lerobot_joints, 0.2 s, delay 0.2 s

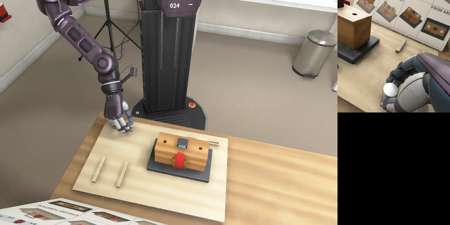R joints 88 70 -119 109 -150 33 -72, 505 -267 37, 15 39 -91, 93 -37 0, 22, tips 13 22 105, 20 56 106, 6 56 105, -8 34 56, -17 33 50. Torso joints 615. Camera 1034 -285 649, -66 18 -73, 23 97 4
{"j1.pos": 87.6, "j2.pos": 69.8, "j3.pos": -119.0, "j4.pos": 109.4, "j5.pos": -150.1, "j6.pos": 32.5, "j7.pos": -72.2, "grip.pos": 27, "thumb_x.pos": 12.7, "thumb_y.pos": 21.6, "thumb_z.pos": 104.6, "index_x.pos": 20.1, "index_y.pos": 56.0, "index_z.pos": 105.5, "middle_x.pos": 5.6, "middle_y.pos": 56.1, "middle_z.pos": 105.3, "ring_x.pos": -8.0, "ring_y.pos": 33.5, "ring_z.pos": 55.8, "little_x.pos": -17.5, "little_y.pos": 33.2, "little_z.pos": 50.2, "t1.pos": 614.8}

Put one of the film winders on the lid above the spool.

{"j1.pos": 87.6, "j2.pos": 69.9, "j3.pos": -119.0, "j4.pos": 109.4, "j5.pos": -150.1, "j6.pos": 32.5, "j7.pos": -72.3, "grip.pos": 7, "thumb_x.pos": 12.6, "thumb_y.pos": 26.7, "thumb_z.pos": 103.5, "index_x.pos": 19.8, "index_y.pos": 52.2, "index_z.pos": 104.8, "middle_x.pos": 5.6, "middle_y.pos": 52.9, "middle_z.pos": 104.7, "ring_x.pos": -8.0, "ring_y.pos": 33.6, "ring_z.pos": 55.1, "little_x.pos": -17.3, "little_y.pos": 33.2, "little_z.pos": 50.3, "t1.pos": 614.8}
